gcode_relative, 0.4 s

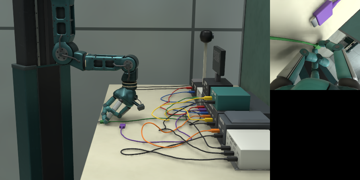R 250 61 9, -24 -59 -77, -29 -71 64, 26, tips 0 30 107, 18 10 153, -11 6 150. Base. Camera 1367 -895 480, -69 69 -23, 70 71 1

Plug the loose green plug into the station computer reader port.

G91 G1 X0.0 Y0.0 Z0.0 A0.0 B0.0 C0.0 S34.6
M100 (index) 5.8 3.7 0.3
M100 (middle) -8.8 4.4 -1.7
